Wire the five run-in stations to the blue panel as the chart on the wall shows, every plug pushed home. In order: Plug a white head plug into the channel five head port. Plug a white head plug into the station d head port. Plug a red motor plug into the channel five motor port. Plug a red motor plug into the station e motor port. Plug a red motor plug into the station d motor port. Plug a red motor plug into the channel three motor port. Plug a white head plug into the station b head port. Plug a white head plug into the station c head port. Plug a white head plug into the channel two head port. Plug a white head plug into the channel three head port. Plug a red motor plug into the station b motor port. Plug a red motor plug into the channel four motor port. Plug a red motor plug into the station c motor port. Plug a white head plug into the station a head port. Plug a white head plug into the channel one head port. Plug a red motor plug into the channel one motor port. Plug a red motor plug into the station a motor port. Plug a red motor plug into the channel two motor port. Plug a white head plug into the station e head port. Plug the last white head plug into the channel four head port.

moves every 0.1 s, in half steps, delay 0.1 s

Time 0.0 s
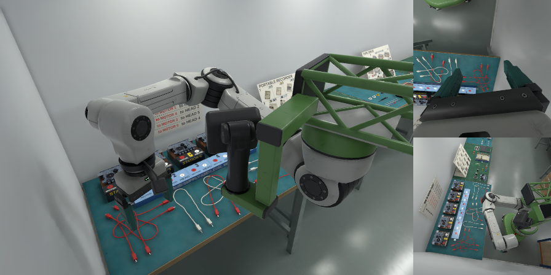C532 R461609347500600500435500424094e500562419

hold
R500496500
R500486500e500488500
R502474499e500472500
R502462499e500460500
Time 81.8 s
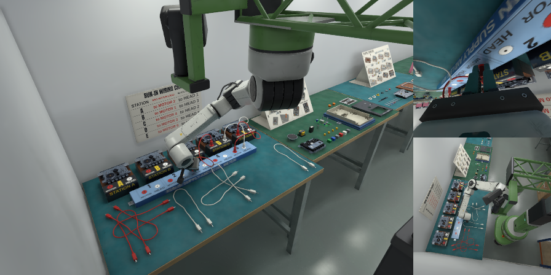C532 R470691484510579560401500517012e523594481

hold
hold
R500500500500500500514
hold
hold
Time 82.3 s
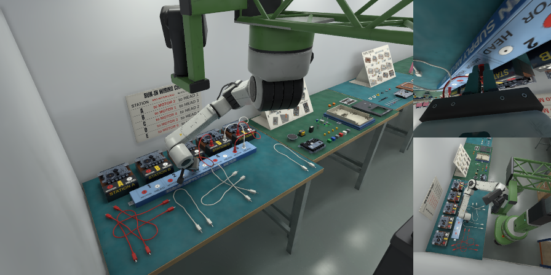C532 R470691484510579560401500517013e523594481

hold
hold
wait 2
R500496496
R498488490
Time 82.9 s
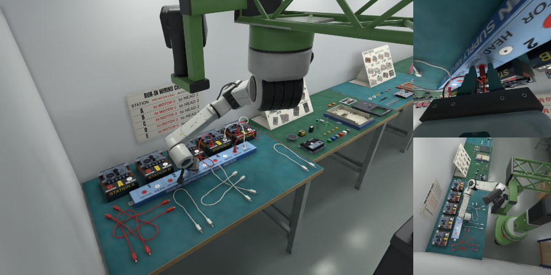C532 R470691484510579560401500517026e523594481

R495470476
R494450460e495486504
R493434445e491482505
R497428439497498499500e492480507
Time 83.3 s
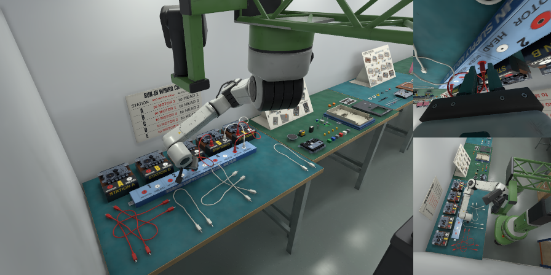C532 R469683478510579560401500517026e522591481

R513438444489494500500e516474515
R538454454478490504500
R568474464465484504500
R592490473456478501500
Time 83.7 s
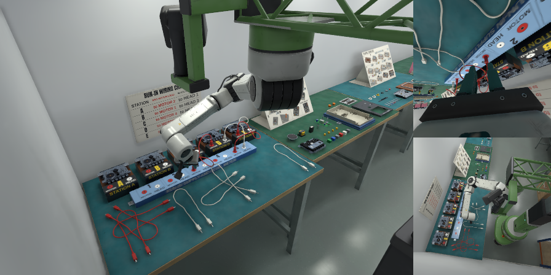C532 R474671467505586551401500511026e533584486

R606498476449474500500
R608500475446474498500
R608500475445474497500e638434486
R608500475447474494500e618438478
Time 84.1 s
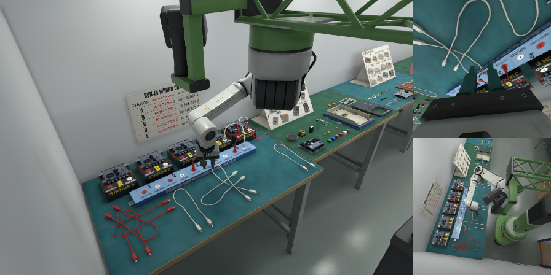C532 R496671461500598517400501492026e563571486

R611500476448476491500e599444474
R608500480448476491500e593474464
R606502480447476490500e592506455
R605506478448474485500e577534455
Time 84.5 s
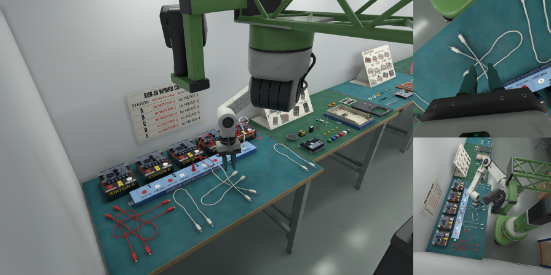C532 R519671456506598480403501474026e583565479

R597522479451474482500e548562461
R585540482452474479500e522590466
R571560485454474479500e493612470
R557572488458476477500e468614478
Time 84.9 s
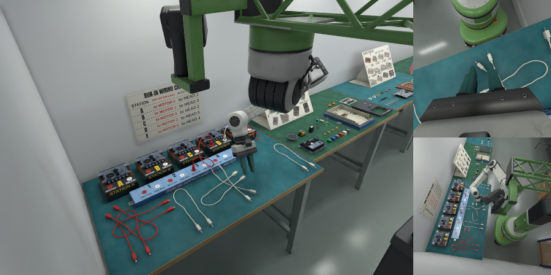C532 R538677452524583450410500456026e589582471

R541564489467482480500e459588487
R528546494479486484500e466564489
R516524498490492491500e480536492
R504510499e490514497
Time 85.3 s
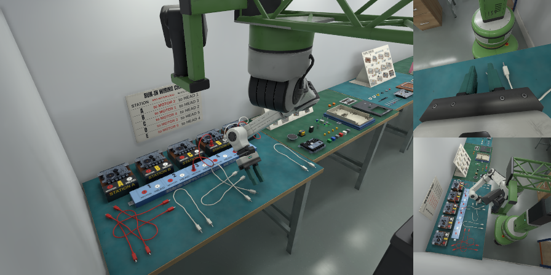C532 R546688450540566437416499446026e583597468

Re496502501
hold
hold
hold
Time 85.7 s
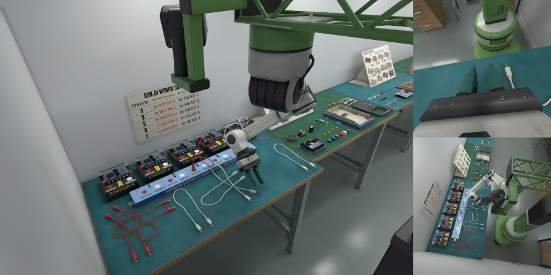C532 R546689450541566437416500445026e582597468

hold
R497500499
R492502495500498500500
R477506485497498499500
R463512475497498499500
R452518469497496499500
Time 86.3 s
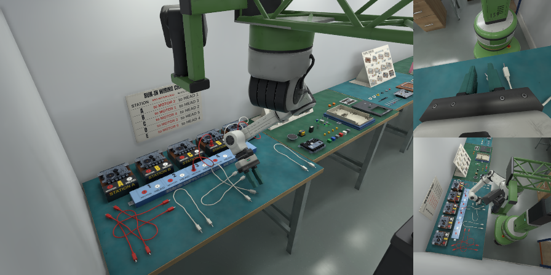C532 R543690448542565437417500445026e579599469

R449520465497496497500
R460524472
R475526484500498500500
R488524491e484522491
